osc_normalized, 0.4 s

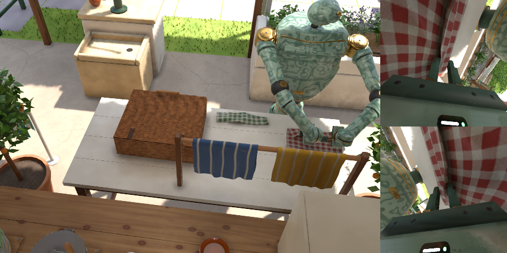R 398 29 32, -70 1 -71, 71 0 -70, 20. L 400 175 33, -70 -2 -72, -72 0 70, 20. Base. Camera 1769 -405 1474, -67 -10 -73, -14 99 0

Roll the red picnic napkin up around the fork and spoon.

[0.077, -0.001, 0.024, 0.008, -0.054, 0.014, 0.63, 0.085, -0.006, 0.023, -0.009, -0.041, -0.001, 0.63, 0.000, 0.000, 0.000]
